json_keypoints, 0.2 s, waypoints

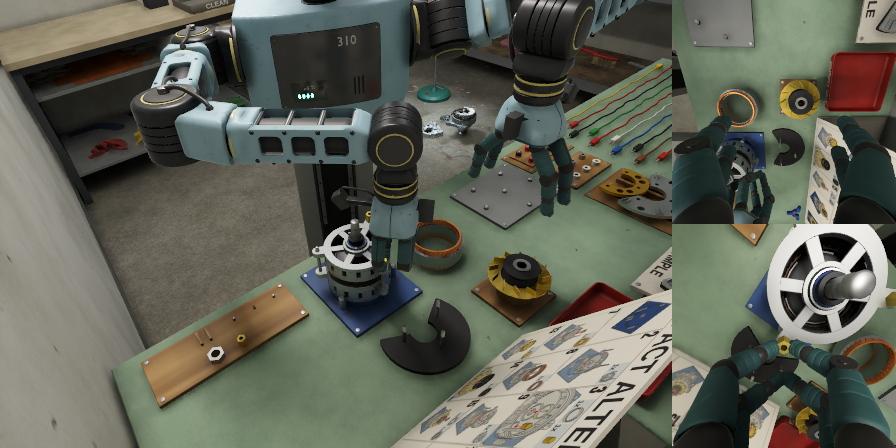R 451 53 120, 0 0 -100, -92 38 0, 6, tips 19 -11 130, 19 11 130, -19 4 128, -19 -5 128. L 423 241 220, 0 0 -100, 87 49 0, 110, tips 19 63 131, 19 -63 131, -19 -63 131, -19 63 132. Base. Camera 917 -51 611, -76 3 -65, 11 99 -9
{"right": {"points": [451.1, 53.3, 240.2, 462.8, 48.5, 120.2, 439.1, 58.2, 120.2], "thumb": [18.6, -10.9, 129.7], "index": [18.6, 10.9, 130.4], "middle": [-18.6, 4.2, 127.8], "ring": [-18.6, -4.8, 127.9]}, "left": {"points": [423.0, 241.4, 340.3, 479.6, 273.4, 220.4, 366.6, 209.4, 220.3], "thumb": [19.1, 63.2, 131.4], "index": [18.6, -62.8, 131.3], "middle": [-18.6, -62.7, 131.4], "ring": [-18.6, 62.5, 131.6]}, "base": [0.0, 0.0, 0.000]}

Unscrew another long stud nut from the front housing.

{"right": {"points": [439.5, 54.4, 240.6, 449.0, 56.4, 120.6, 429.5, 51.9, 120.7], "thumb": [18.7, 20.1, 109.2], "index": [18.6, -31.6, 92.9], "middle": [-18.6, -31.8, 95.3], "ring": [-18.6, 31.2, 95.4]}, "left": {"points": [422.8, 241.0, 340.4, 479.4, 273.2, 220.6, 366.5, 209.3, 220.3], "thumb": [19.0, 63.8, 131.3], "index": [18.6, -63.6, 131.3], "middle": [-18.6, -63.5, 131.4], "ring": [-18.6, 63.2, 131.7]}, "base": [-0.3, 0.0, 0.000]}
